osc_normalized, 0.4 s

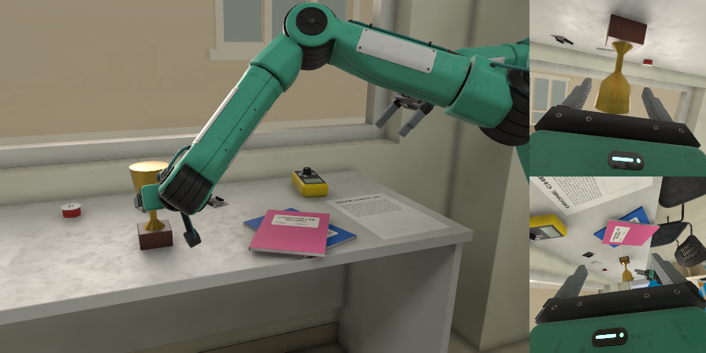R 416 272 1004, 7 67 -74, -100 10 0, 110. L 386 866 886, 91 13 -38, -14 99 1, 87. Camera -514 945 1198, 90 -32 -29, -33 -94 0

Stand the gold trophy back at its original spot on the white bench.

[0.000, 0.000, 0.000, 0.000, 0.000, 0.000, -1.00, -0.218, -0.033, 0.256, -0.005, -0.009, 0.004, -1.00]
